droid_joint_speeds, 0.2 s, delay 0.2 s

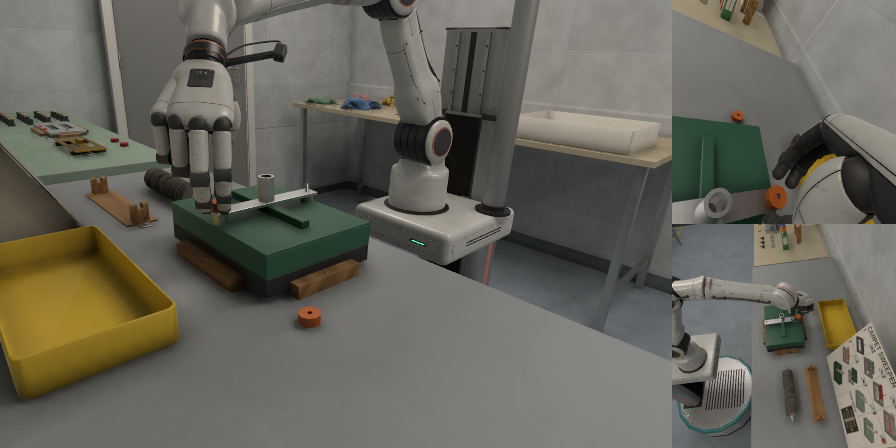R joints 2 20 85 17 67 -89, 693 94 939, 1 -1 -100, 61 80 0, 42, tips 21 35 176, 33 99 178, 9 98 178, -14 57 94, -30 56 84. Torso joints 362. Camera 1016 686 1145, -65 -67 -35, -73 68 4

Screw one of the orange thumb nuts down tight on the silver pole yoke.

[-0.01, 0.67, -1.01, -0.66, 1.50, -1.62, 0.69, 0.000, 0.000, 0.000, 0.000, 0.000, 0.000, 0.000, 0.000, 0.000, 0.000, 0.000, 0.000, 0.000, 0.000, 0.000, 0.000]
